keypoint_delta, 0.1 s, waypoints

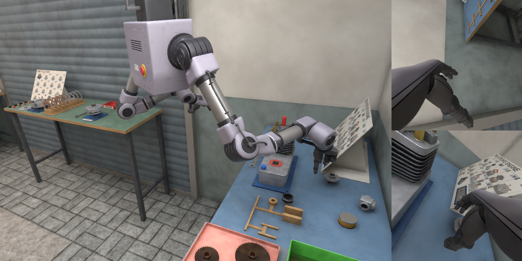R 493 617 919, 0 100 2, 65 -2 76, 73, tips 15 3 124, 25 91 125, 5 90 125, -11 40 66, -27 38 59. L 2 537 1465, -11 74 67, -96 8 -25, 96, tips 15 12 123, 26 -105 124, 5 -106 125, -16 -106 122, -40 -102 103. Base. Camera 707, -2 42 91, 100 6 0

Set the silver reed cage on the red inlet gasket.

R544510497490499516514501476t500500500i500501500r500500499l500500499 L500500501500501498500500499 B500500500
